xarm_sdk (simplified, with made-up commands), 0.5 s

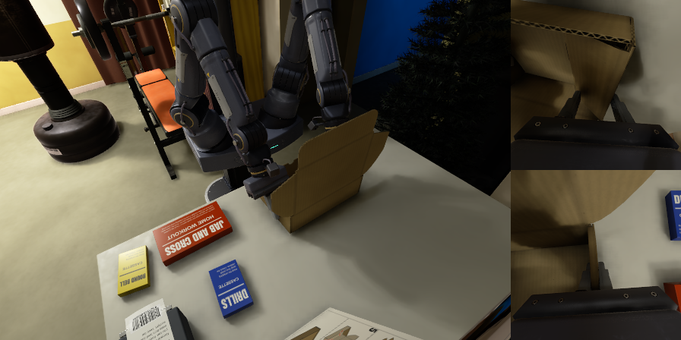R 520 -115 25, 52 4 -85, 8 -100 0, 9. L 509 107 58, 53 -13 -84, -8 98 -20, 56. Base. Camera 905 -318 611, -67 26 -69, 44 89 -9
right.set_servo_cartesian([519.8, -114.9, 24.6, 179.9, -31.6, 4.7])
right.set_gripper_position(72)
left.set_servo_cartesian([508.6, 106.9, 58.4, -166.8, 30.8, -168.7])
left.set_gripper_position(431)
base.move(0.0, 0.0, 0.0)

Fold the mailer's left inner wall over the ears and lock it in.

right.set_servo_cartesian([520.9, -113.7, 21.2, 180.0, -33.5, 4.6])
right.set_gripper_position(54)
left.set_servo_cartesian([508.1, 118.5, 37.6, -183.3, 32.7, -177.5])
base.move(0.0, 0.1, 0.0)
